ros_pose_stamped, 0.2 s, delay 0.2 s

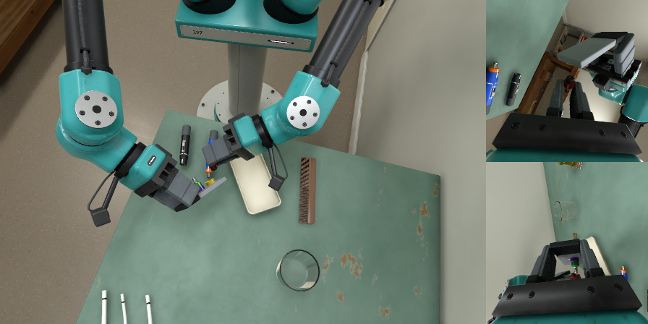R 811 -45 1050, 32 79 -52, 1 -55 -83, 43. L 714 -8 1026, 41 -83 -37, 25 -28 92, 14. Camera 964 65 1588, -40 -2 -92, -12 99 3
right_pose: {position: {x: 0.8109, y: -0.0453, z: 1.0503}, orientation: {x: -0.869, y: 0.072, z: -0.145, w: 0.467}}
right_gripper: {position: 0.0427}
left_pose: {position: {x: 0.7136, y: -0.0077, z: 1.0265}, orientation: {x: 0.795, y: 0.229, z: 0.099, w: 0.553}}
left_gripper: {position: 0.0144}

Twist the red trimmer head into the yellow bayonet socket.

right_pose: {position: {x: 0.8109, y: -0.0453, z: 1.0504}, orientation: {x: -0.869, y: 0.072, z: -0.145, w: 0.467}}
right_gripper: {position: 0.0327}
left_pose: {position: {x: 0.7274, y: -0.0215, z: 1.0321}, orientation: {x: 0.703, y: 0.377, z: 0.027, w: 0.602}}
left_gripper: {position: 0.0004}
